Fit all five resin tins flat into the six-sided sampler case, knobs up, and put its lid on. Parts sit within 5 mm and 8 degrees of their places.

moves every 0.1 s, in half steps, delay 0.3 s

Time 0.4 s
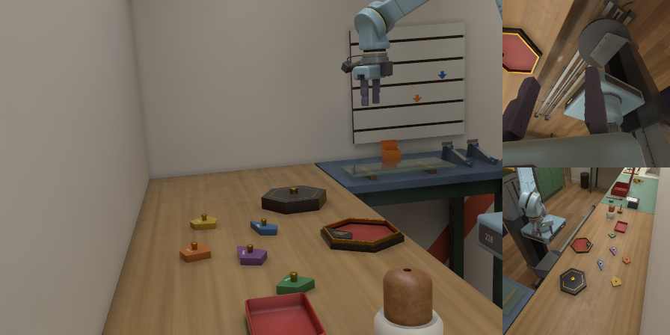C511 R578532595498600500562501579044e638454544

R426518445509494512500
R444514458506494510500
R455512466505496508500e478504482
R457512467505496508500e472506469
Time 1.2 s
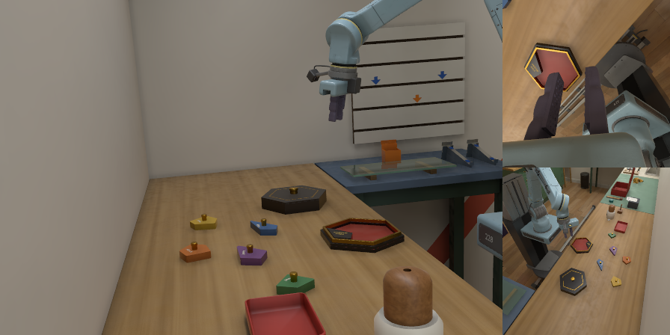C511 R551538574485598509556501583024e627457538

R422528443509494512500e446526438
R418534438508492514500e444532434
R417536437508492514500e445538435
R418538438508494514500e446542438
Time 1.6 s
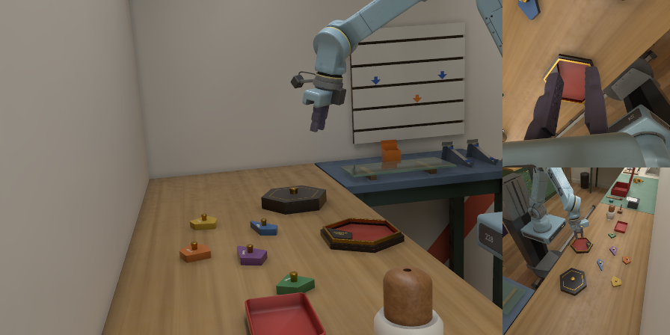C511 R537542564477596514553500585024e618460527

R417540437508494514500e448546439
R417540437508494514500e448552439
R418544438507494516500e448560435
R418546438507494516500e448570430
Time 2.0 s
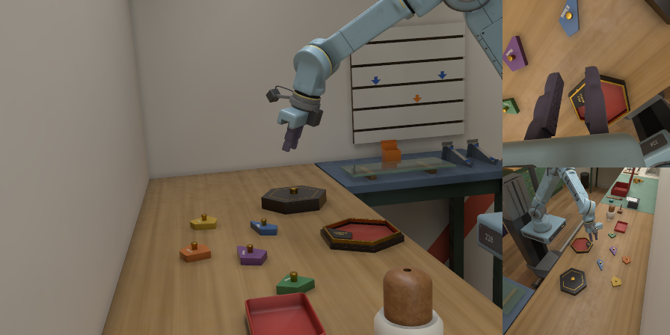C511 R519550550467593518549500587024e606468513

R419548441508494514500e449580428
R420550443506494513500e451586434
R421554444505492515500e455592439
R422558447505492515500e456604441
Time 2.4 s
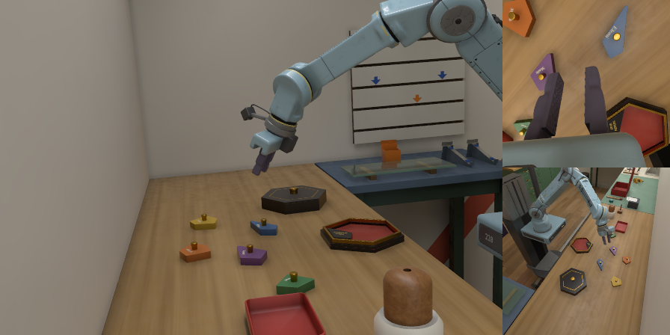C511 R498560535455587522544500590024e591486494

R423562450506494513500e458612450
R428562457505494512500e461604468
R439560469503496511500
R458550485502498508500
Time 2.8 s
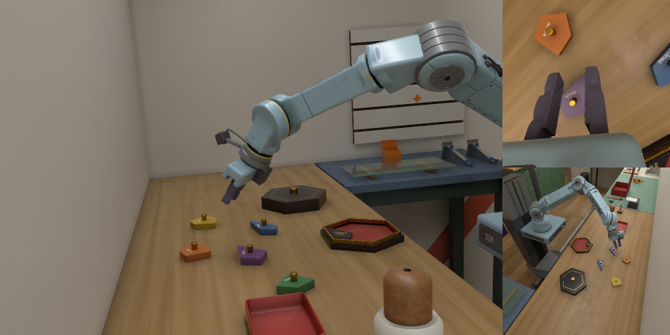C511 R483570525446581524540500592024e584502484

R475538495
R489520503
R496508502
hold
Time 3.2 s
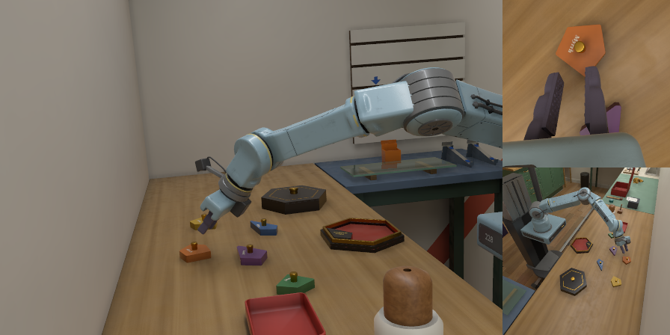C511 R472582518441577524538500593024e577521480

hold
R499500502
R492506505
R483516509
R478524513502500501500
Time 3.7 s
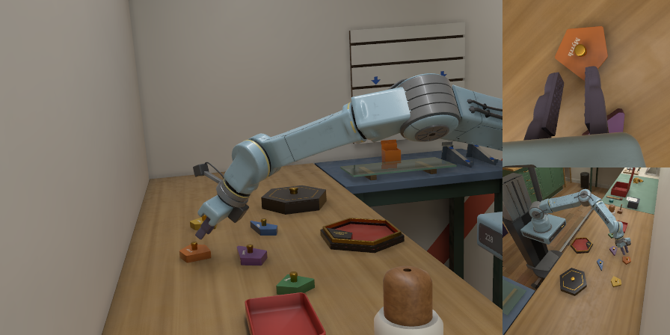C511 R471584518441577524538500593024e576523480

R476526514
R478524510
R483518506
R489512503
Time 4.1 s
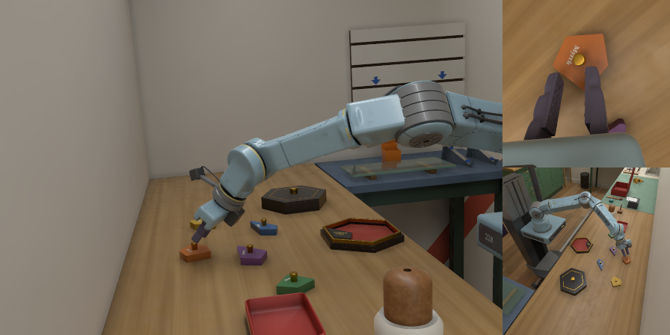C511 R468587520440577524538500593024e573527483

R495508501
hold
R499500502
R499500502500500500476
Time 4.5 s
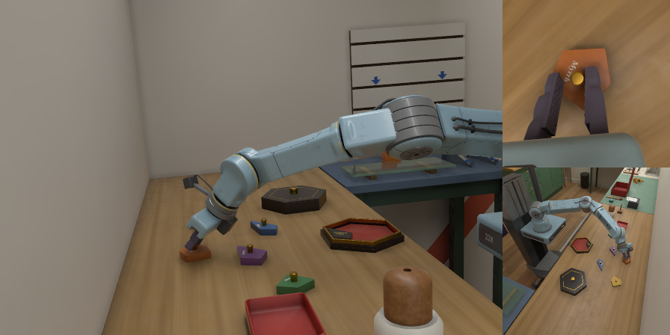C511 R464591521440576525538500593024e570533486

R500500500
hold
hold
hold
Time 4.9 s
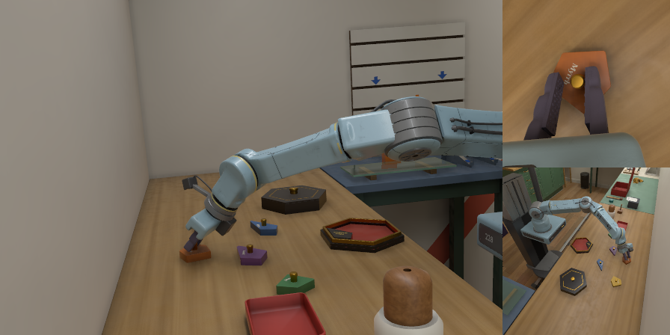C511 R464591521440576525538500593023e570533486

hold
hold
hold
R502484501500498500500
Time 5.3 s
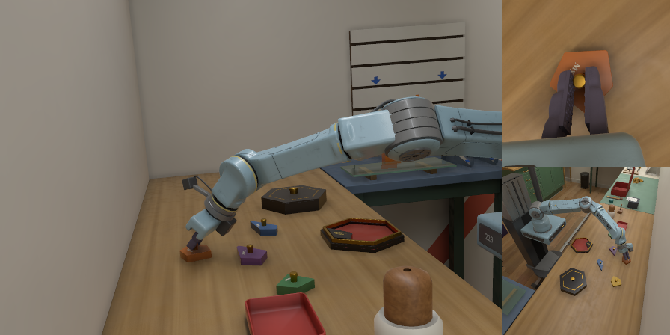C511 R464591521440576524538500593012e570533486

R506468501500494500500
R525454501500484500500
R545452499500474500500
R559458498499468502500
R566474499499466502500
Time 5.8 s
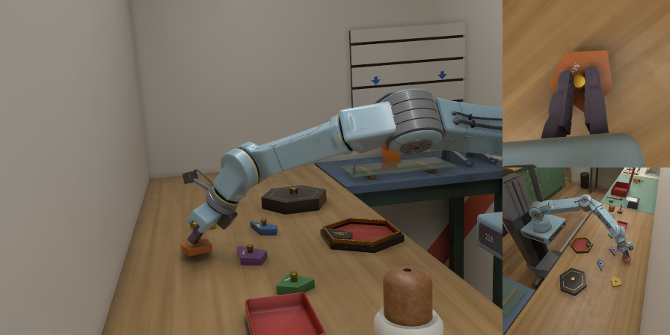C511 R465587522439576523534499594013e571530486

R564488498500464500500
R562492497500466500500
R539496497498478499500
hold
